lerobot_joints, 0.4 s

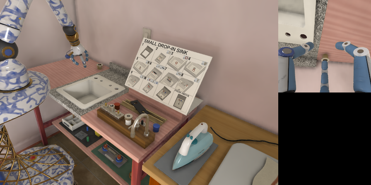R joints -4 28 11 121 -22 13 -38, 517 106 834, 32 7 -95, 30 94 17, 60, tips 0 -38 146, 33 19 146, -33 19 147. Torso joints 489. Base. Camera -181 -942 1340, 68 53 -51, 65 -76 6
{"j1.pos": -3.8, "j2.pos": 28.2, "j3.pos": 10.8, "j4.pos": 121.2, "j5.pos": -22.2, "j6.pos": 12.9, "j7.pos": -37.7, "grip.pos": 42, "thumb_x.pos": 0.0, "thumb_y.pos": -37.7, "thumb_z.pos": 146.2, "index_x.pos": 32.8, "index_y.pos": 19.1, "index_z.pos": 146.2, "middle_x.pos": -32.8, "middle_y.pos": 19.1, "middle_z.pos": 146.6, "t1.pos": 489.1, "forward.pos": 0.0, "left.pos": 0.0, "turn_left.pos": 0.0}

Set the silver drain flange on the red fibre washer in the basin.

{"j1.pos": -4.3, "j2.pos": 35.5, "j3.pos": 11.2, "j4.pos": 106.5, "j5.pos": -16.6, "j6.pos": 22.6, "j7.pos": -32.4, "grip.pos": 42, "thumb_x.pos": 0.0, "thumb_y.pos": -37.9, "thumb_z.pos": 146.2, "index_x.pos": 33.0, "index_y.pos": 19.3, "index_z.pos": 146.3, "middle_x.pos": -32.3, "middle_y.pos": 19.3, "middle_z.pos": 146.2, "t1.pos": 489.1, "forward.pos": -0.1, "left.pos": 0.1, "turn_left.pos": 0.0}
